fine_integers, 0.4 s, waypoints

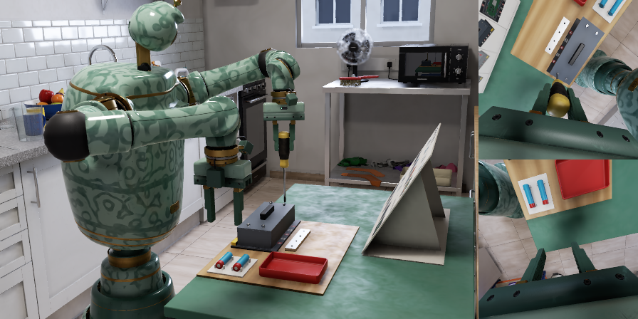R 417 -338 177, 0 1 -100, 99 -11 0, 50. L 452 97 234, 2 -9 -100, -97 -23 0, 30. Base. Camera 768 -1375 568, -28 93 -24, 96 28 -3
41729,-33818,17697,-23351,-20971,-107,5009,45213,9660,23367,24181,-19086,1071,3003,0,0,0

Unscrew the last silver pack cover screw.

41724,-33787,17682,-23352,-20972,-111,5009,45522,9887,23430,29861,-8158,1207,1900,7,-10,-2
